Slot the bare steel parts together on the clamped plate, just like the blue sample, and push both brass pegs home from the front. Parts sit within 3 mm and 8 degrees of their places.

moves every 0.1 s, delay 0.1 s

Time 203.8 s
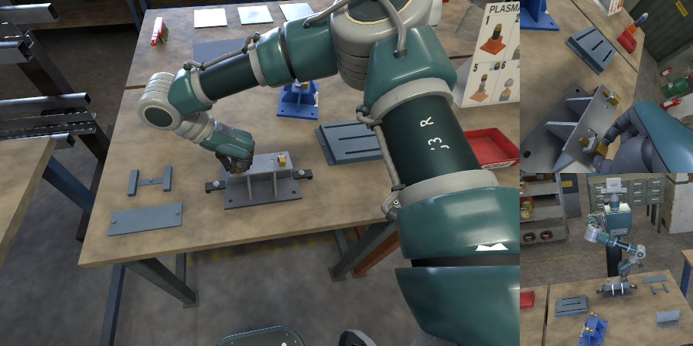C554 R489613335506599488598496517004t515533624i516557625m507545563r490542556l478542551e534534321 E490554

R499500502499500499500
hold
hold
R499499500t501506499i501494499
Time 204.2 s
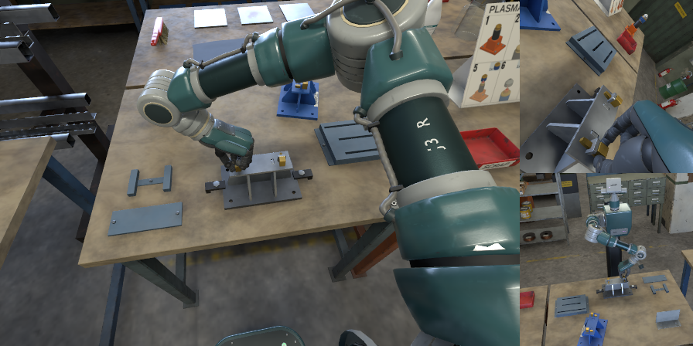C554 R488613335507599487598495517004t515533624i516557625m507545563r490542556l478542551e533534322 E490554

R499497500t500502500i500498500
R499494499t500499500i500501500
R500491499i500501499
R501484498t501498499i500502499e500484496
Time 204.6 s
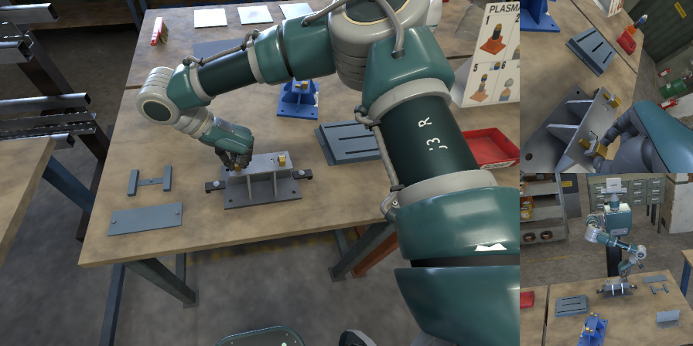C554 R489611335507599487598495517006t514531624i516559625m507545563r490542556l478542551e534533321 E490554

R503477497t501498500i500502500e501475493
R508471495t500494500i499508500m500500502r500499502l500499501e508474492
R514469493t500494500i499509500m500497504r500497503l501498505e515476492
R517470493t500496500m500500505r500499506l500499504e516471489
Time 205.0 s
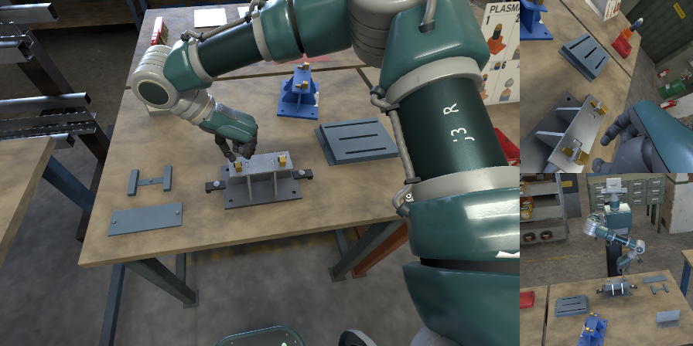C554 R492600334507599487598495517014t515526624i515566625m507544565r490541558l478541552e537522318 E490554

R517474493m500498505r500499504l501498504e514472488
R513481494m499500507l500499504e511480490
R508488496r500500502l501499504e506487493
R503494498r500500502
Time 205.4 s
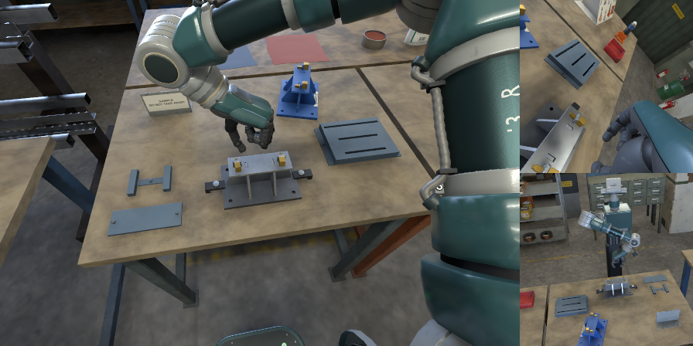C554 R498591332507599487599496517017t515525624i515569625m506543572r490540562l478539558e542512314 E490554

Rm500501502r500500502
Rr500500502
Rr500500502
R499500498500499500500
R500499499500495500500
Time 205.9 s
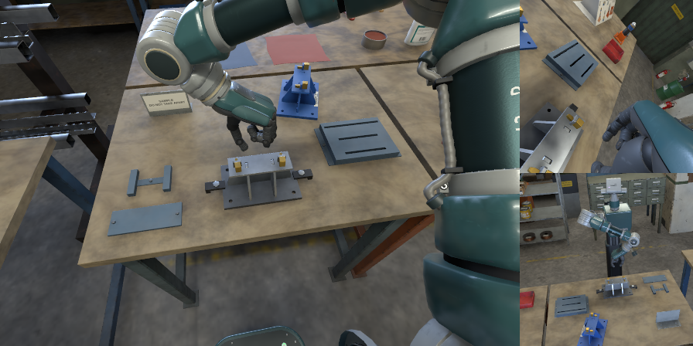C554 R499591332507599487598495517017t515525624i515569625m506544574r490540565l479539559e542512313 E490554

R501499500500490500500
R502499500500481500500
R503498500499473500500
R504497501499467500500
